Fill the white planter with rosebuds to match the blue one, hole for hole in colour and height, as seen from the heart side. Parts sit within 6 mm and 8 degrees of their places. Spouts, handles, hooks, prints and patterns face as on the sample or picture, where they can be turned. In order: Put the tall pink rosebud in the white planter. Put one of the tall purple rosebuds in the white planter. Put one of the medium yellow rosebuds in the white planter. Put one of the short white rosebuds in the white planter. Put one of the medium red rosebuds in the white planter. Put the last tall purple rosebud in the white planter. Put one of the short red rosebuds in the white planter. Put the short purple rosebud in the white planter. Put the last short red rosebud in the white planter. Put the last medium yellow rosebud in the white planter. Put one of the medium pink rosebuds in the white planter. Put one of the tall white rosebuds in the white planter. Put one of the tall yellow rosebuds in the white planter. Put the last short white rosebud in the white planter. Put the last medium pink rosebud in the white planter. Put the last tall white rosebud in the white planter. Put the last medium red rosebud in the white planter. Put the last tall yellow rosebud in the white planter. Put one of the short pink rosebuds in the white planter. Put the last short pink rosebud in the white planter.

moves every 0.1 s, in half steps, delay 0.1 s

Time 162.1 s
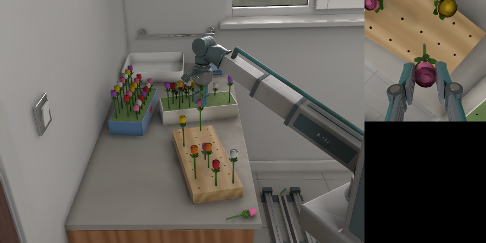C530 R512688617493600494427499569025e534640606

R527496633502506501500
R527496633502506501500
R527496633500506500500
R527494633500506500500
R527496633
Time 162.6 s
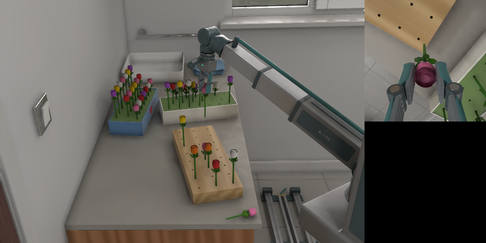C530 R518687645492600495431499572025e538639631

R528496632502506501500
R528496632
R528496632503506499500
R529498634
R527502633502504501500
